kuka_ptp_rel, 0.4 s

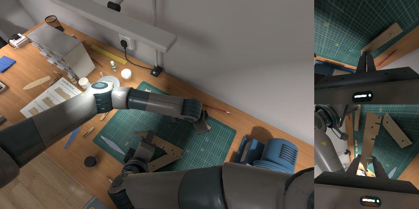R joints 104 -5 -125 131 -150 71 -127, 459 136 171, 55 40 -73, -76 -13 -64, 47. L joints 58 19 -71 85 -133 70 -152, 721 18 41, 36 -24 -90, 55 84 0, 4. Torso joints 729. Base. Camera 385 -7 763, 31 34 -89, 71 -70 -2

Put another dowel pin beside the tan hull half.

R: GRIP(37.1)
L: PTP_REL {A1 -2.92, A2 2.69, A3 0.40, A4 4.24, A5 -5.43, A6 -5.33, A7 2.22}
L: GRIP(2.1)
